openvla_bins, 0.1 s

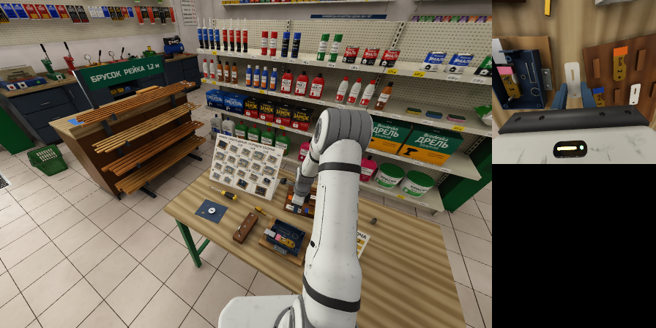R 247 216 885, 1 76 65, 44 -58 68, 25. Base. Camera 824, 0 -77 -64

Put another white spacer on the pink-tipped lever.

120 139 110 128 130 129 50 128 128 128
